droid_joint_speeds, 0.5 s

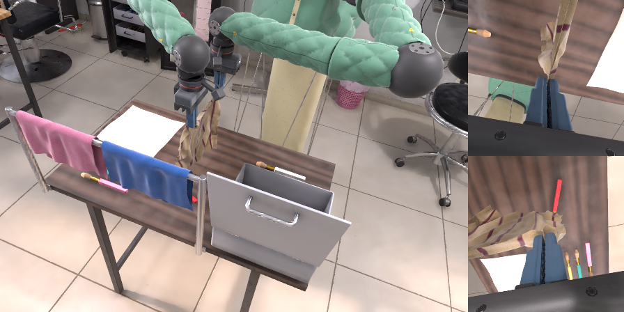R joints 97 18 -105 94 96 -77 -32, 767 88 1052, -2 0 -100, 96 28 -2, 2. L joints 89 36 -97 126 84 -85 107, 578 34 1052, 1 1 -100, 28 -96 0, 2. Torso joints 780. Camera 1330 587 1653, -62 -38 -69, -60 80 10

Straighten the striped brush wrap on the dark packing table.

[0.00, 0.00, 0.00, 0.00, 0.00, 0.00, 0.00, 0.97, 0.00, 0.00, 0.00, 0.00, 0.00, 0.00, 0.00, 0.97, 0.000]
